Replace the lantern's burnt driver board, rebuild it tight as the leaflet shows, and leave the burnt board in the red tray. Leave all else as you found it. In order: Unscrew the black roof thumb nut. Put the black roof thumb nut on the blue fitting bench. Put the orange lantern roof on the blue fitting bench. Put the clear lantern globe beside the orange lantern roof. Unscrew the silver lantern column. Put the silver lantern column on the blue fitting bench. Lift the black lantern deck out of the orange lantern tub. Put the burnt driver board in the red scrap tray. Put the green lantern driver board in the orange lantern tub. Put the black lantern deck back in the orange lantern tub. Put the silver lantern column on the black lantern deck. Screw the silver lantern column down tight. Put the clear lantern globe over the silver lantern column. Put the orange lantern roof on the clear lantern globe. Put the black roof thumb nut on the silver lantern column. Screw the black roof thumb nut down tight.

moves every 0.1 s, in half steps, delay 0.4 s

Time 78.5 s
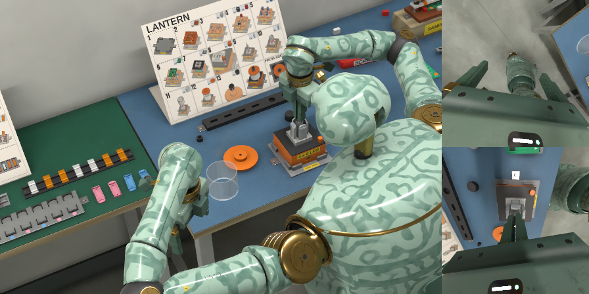C545 R529833608500600499571500429004e597795629 L461813501500600500546500589110e446777432

R502500499500386500500
R502500499500388500500
R502500499500386500500
R502500499500386500500
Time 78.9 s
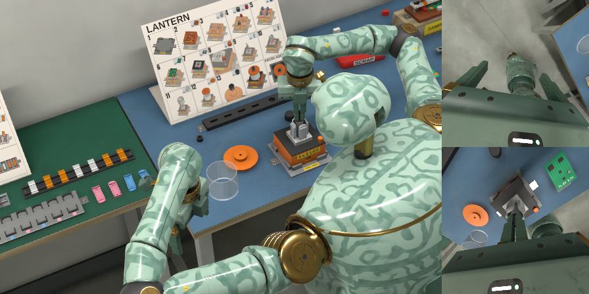C545 R529833608500600499600500508005e598790629 L461813501500600500546500589110e446777432

R502500499500386500500
R502500499500386500500
R502502499500384500500
R502502499500386500500
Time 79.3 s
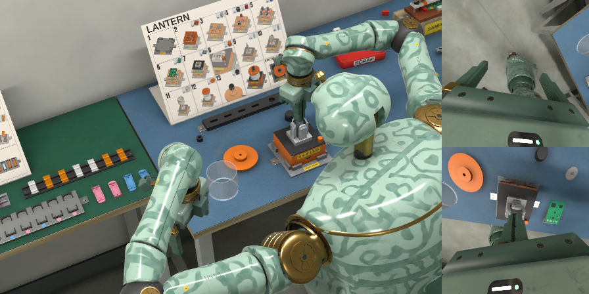C545 R529833608500600500548500588005e598784629 L461813501500600500546500589110e446777432

R502502499500388500500
R502502499498386501500
R502502499498386501500
R502502499500386500500
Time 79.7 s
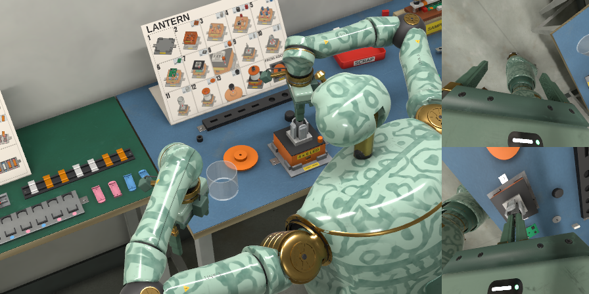C545 R529833608500600500464500593005e599780628 L461813501500600500546500589110e446777432

R502502499500388500500
R502502499500386500500
R502502499500388500500
R502502499500406500500
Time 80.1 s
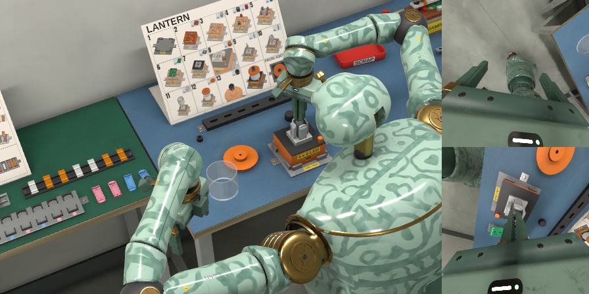C545 R529833608500600500409500542005e599778628 L461813501500600500546500589110e446777432

R502502499500428500500
R502502499500458500500
hold
hold
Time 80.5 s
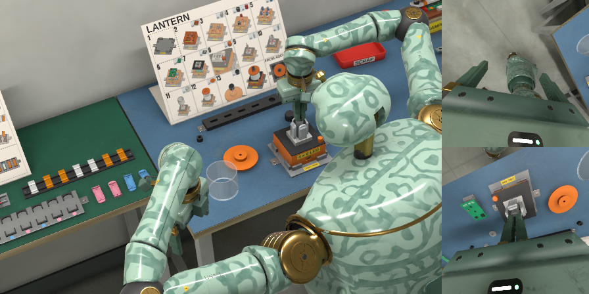C545 R529833608500600500413500451005e599775627 L461813501500600500546500589110e446777432

R502500499500500500500
hold
hold
hold
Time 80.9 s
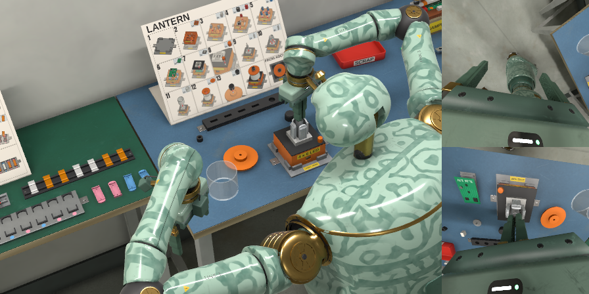C545 R529833608500600500428500430005e599774627 L461813501500600500546500589110e446777432

R502498499500500500500
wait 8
R502500499500506500510
R502502499500514500500
R502502499500536500500
R500500500500560500500
R500498500500584500500
R500500500500604500500
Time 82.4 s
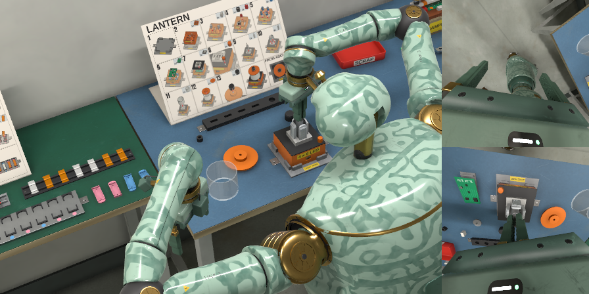C545 R529833608500600500427500431015e600774627 L461813501500600500546500589110e446777432

R500500500500614500500
R502500499500616500500
R502498499500612500500
R502498499500614500500
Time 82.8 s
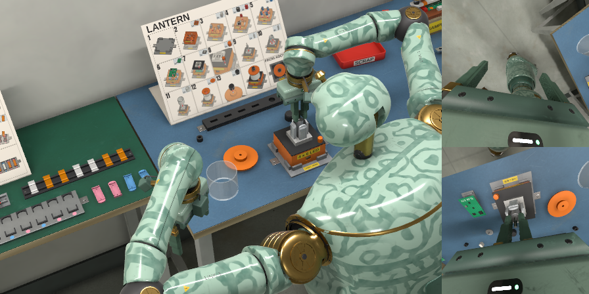C545 R529833608500600500402500478014e599777627 L461813501500600500546500589110e446777432

R500500500500614500500
R500500500501614502500
R500498500501614502500
R502498499500614500500
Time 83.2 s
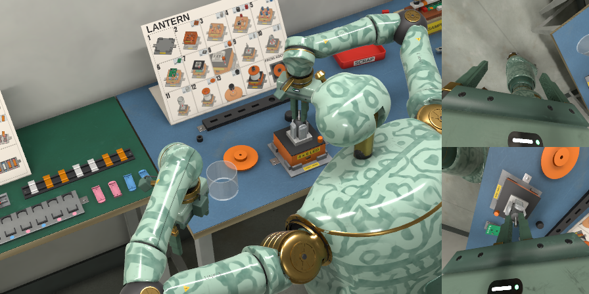C545 R529833608501600500421501561014e599780628 L461813501500600500546500589110e446777432

R502498499500614500500
R502500499500614500500
R500500500500614500500
R500500500500612500500
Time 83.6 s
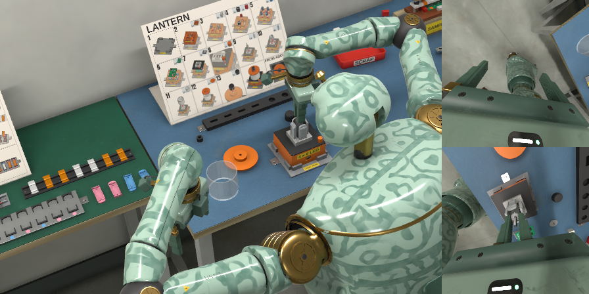C545 R529833608500600500485500599014e599783628 L461813501500600500546500589110e446777432

R502500499500612500500
R502498499500614500500
R500498500500614500500
R500500500500614500500
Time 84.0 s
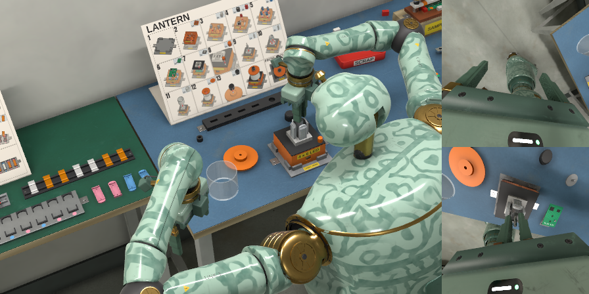C545 R529833608500600500567500574014e598787629 L461813501500600500546500589110e446777432

R502500499500614500500
R502498499500614500500
R500498500500614500500
R500500500500610500500
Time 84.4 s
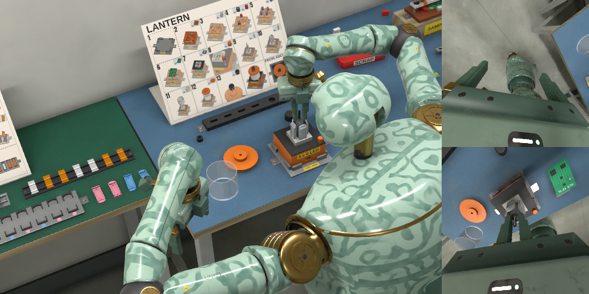C545 R529833608500600500599500487014e597792629 L461813501500600500546500589110e446777432

R502500499499594498500
R502500499499570498486
R502498499500536500500
R502498499500502500500
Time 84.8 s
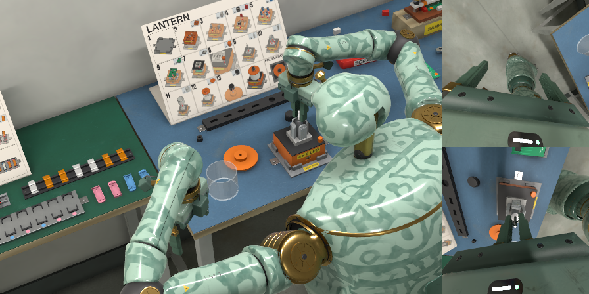C545 R529833608500600500562500422014e596796629 L461813501500600500546500589110e446777432

R500498500500466500500
R500498500500438500500
R502498499500414500500
R502498499500396500500
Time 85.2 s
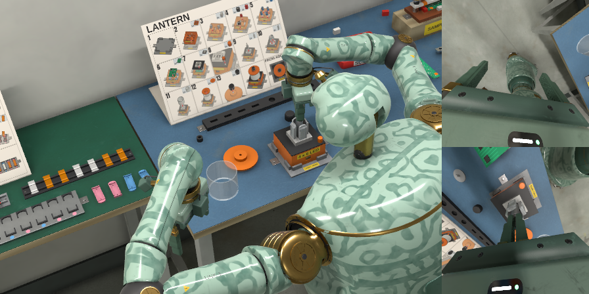C545 R529833608500600500514500401004e595799629 L461813501500600500546500589110e446777432

R502500499500388500500
R502500499500384500500
R502500499500384500500
R502500499502388499500
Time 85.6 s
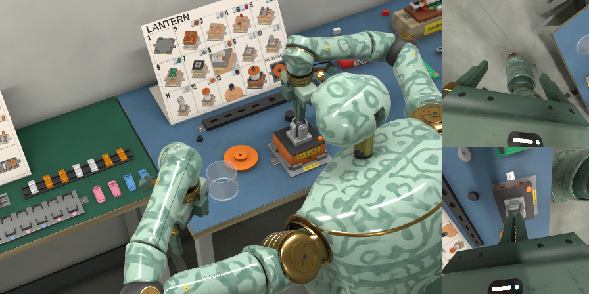C545 R529833608500600500554499416004e596796629 L461813501500600500546500589110e446777432

R502500499502386499500
R502500499500386500500
R502500499500386500500
R502500499500386500500
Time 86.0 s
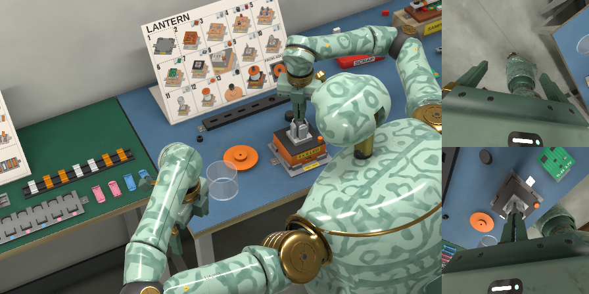C545 R529833608500600499600500497005e598790629 L461813501500600500546500589110e446777432

R502500499500386500500
R502500499500384500500
R502500499500386500500
R502500499500388500500
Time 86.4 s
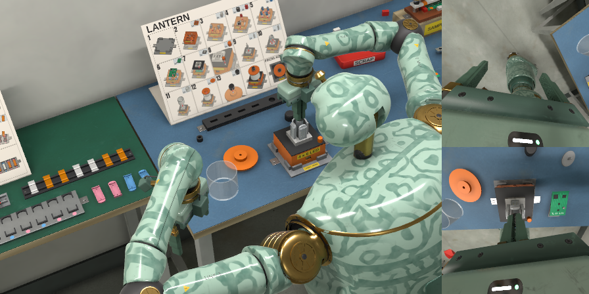C545 R529833608500600500567500575005e598785629 L461813501500600500546500589110e446777432

R502500499500386500500
R502500499500384500500
R502500499498388501500
R502500499498388501500
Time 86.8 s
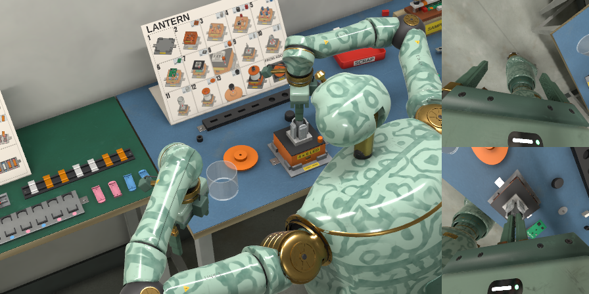C545 R529833608501600500486500599005e599781628 L461813501500600500546500589110e446777432

R502500499500388500500
R502500499500386500500
R503500500500386500500
R503500500500390500500
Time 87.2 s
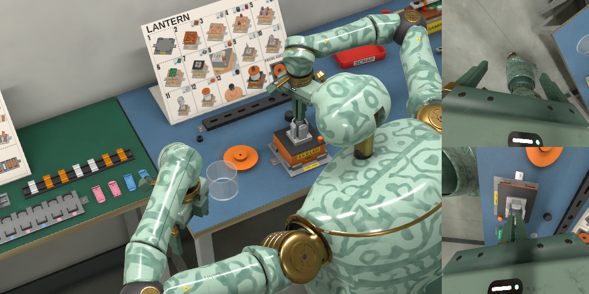C545 R529833608500600500415500553005e599778627 L461813501500600500546500589110e446777432

R500500500500404500500
R500500500500426500500
R502498499500458500500
R502496499
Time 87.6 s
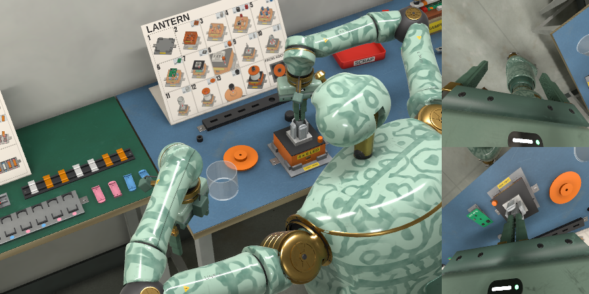C545 R529833608500600500402500480004e600776627 L461813501500600500546500589110e446777432

R500494500
R500494500
R502496499
hold
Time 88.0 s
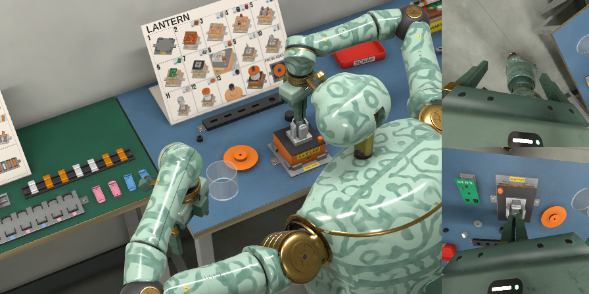C545 R529833608500600500428500431004e600774627 L461813501500600500546500589110e446777432

R500498500
hold
R502494499
R502476499
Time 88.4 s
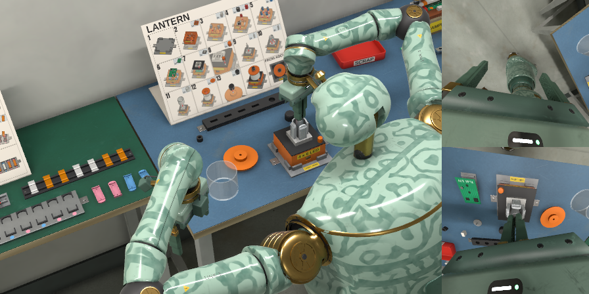C545 R529832608500600500428500431004e600774626 L461813501500600500546500589110e446777432

R502454499
R502438499
R502430499
R499430498500504500500
R496436495502514499500
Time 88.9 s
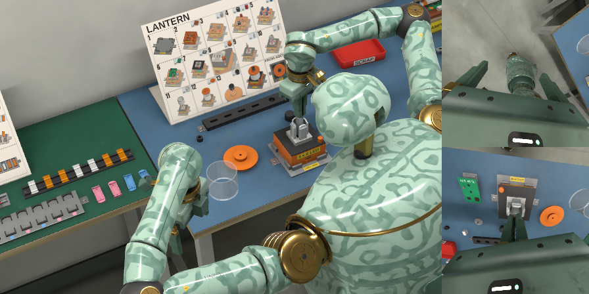C545 R529829608500600500428500431004e600773626 L461813501500600500546500589110e446777432

R491456489500538497500
R486476483500560500500
R483494480500568500500
R483504480500570500500
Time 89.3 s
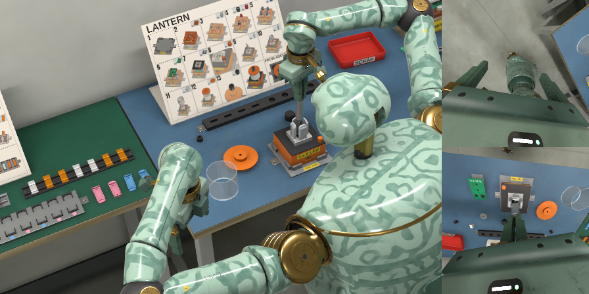C545 R529814608500600500426500433004e600766624 L461813501500600500546500589110e446777432

R483510480500570500500
R483512480501572502500
R483518478501582502500
R479522476498592501500
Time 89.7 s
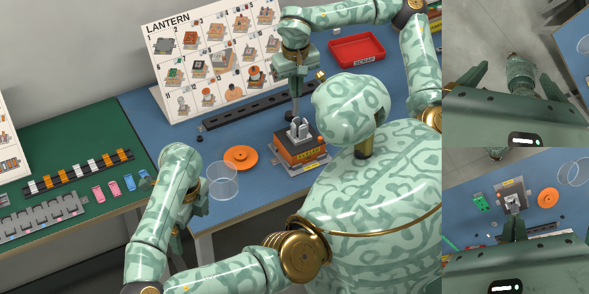C545 R526810604501600500404501471004e596763622 L461813501500600500546500589110e446777432

R476528473498596501500
R476530473500598500500
R478532474500600500500
R478534474501598502500
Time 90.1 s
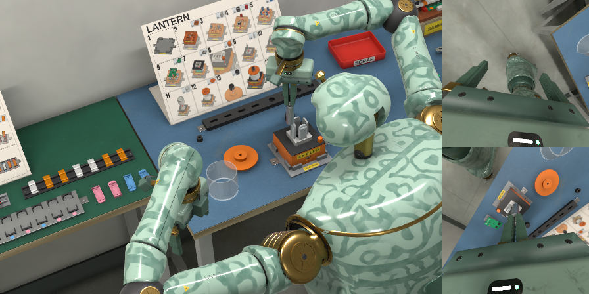C545 R521813600501600500405501531004e591765623 L461813501500600500546500589110e446777432

R478536474501598502500
R476536473500598500500
R476536473500598500500
R478536474501598502500
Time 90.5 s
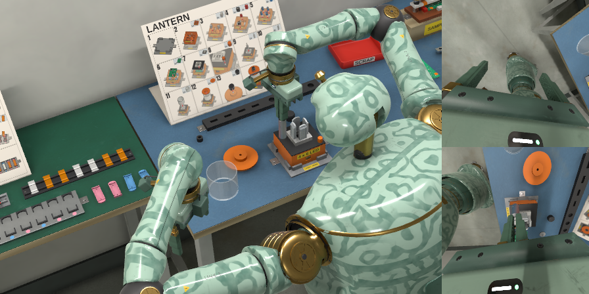C545 R516820594501600499452501588004e583771623 L461813501500600500546500589110e446777432

R478538474501598502500
R479542476500594500500
R479552476498588501500
R482560479500578500500
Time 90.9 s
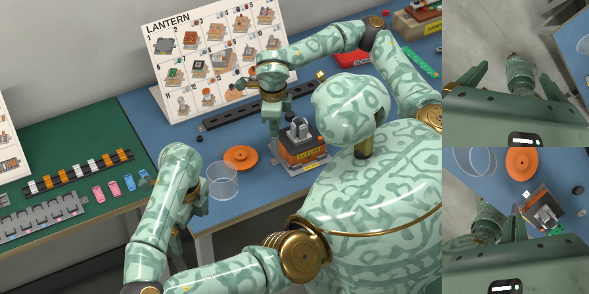C545 R511829588501600500525500597004e575778623 L461813501500600500546500589110e446777432

R490560485500554500500
R495552491501528502500
R499532498
R500516500
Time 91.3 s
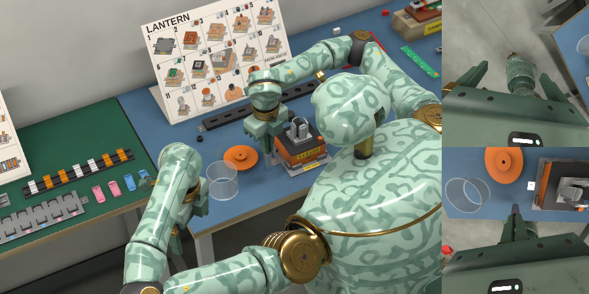C545 R506840583500600500581500559004e568788622 L461813501500600500546500589110e446777432

hold
R502504499500500500500
hold
hold
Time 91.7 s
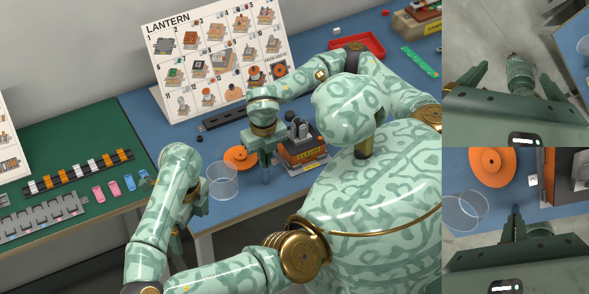C545 R505849581500600500591500542005e565796621 L461813501500600500546500589110e446777432

R502502499
R502502499500500500513
hold
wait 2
R501494502
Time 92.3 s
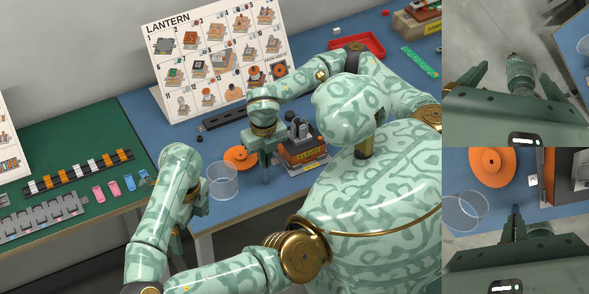C545 R505849581500600500591500542004e565796621 L461813501500600500546500589110e446777432

R501476502
R502456499
R502444499
R502436499
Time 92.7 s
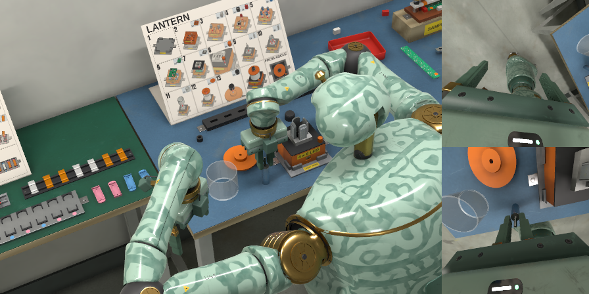C545 R505849581500600500591500542017e565797621 L461813501500600500546500589110e446777432

R505434506
R515440514499500498513
R534456534
R553474555500500500529
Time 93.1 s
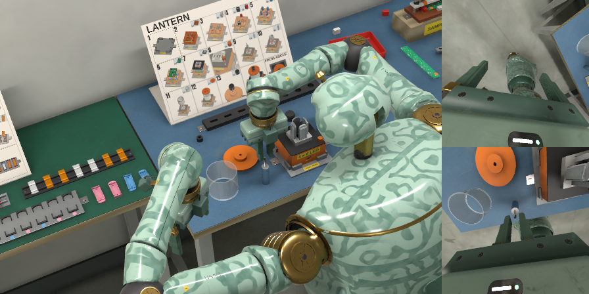C545 R505840581500600500591500542017e566791621 L461813501500600500546500589110e446777432

R567490571
R574500579500500500516
R571512576
R561528564
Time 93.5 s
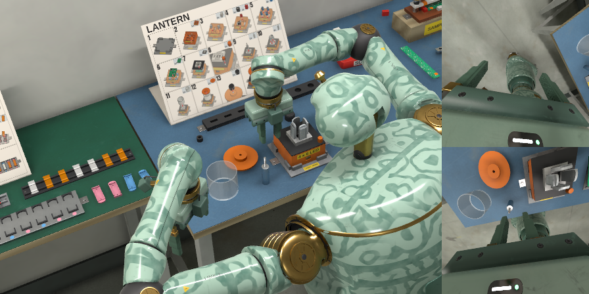C545 R512828589500600500591500542049e575783624 L461813501500600500546500589110e446777432

R541554541
R521572521
R509568511
R503550503
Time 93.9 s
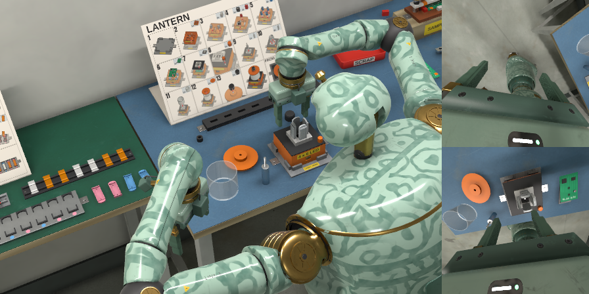C545 R525829603499600500591501542065e591784628 L461813501500600500546500589110e446777432

R502526499
hold
hold
hold
